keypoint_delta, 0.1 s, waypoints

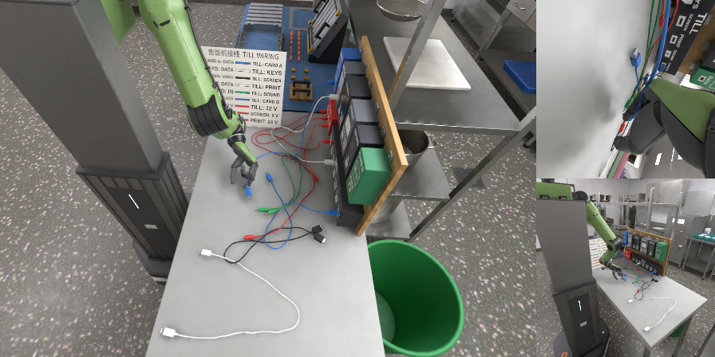R -81 770 566, -32 42 -85, 95 17 -27, 17, tips 15 24 124, 15 69 126, 7 44 74, -10 40 66. Base. Camera 1628, 2 79 61, 100 -2 0

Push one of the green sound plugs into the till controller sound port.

R498493494499524514508522511t500500500i500500500m500500500r500500500 B500500500
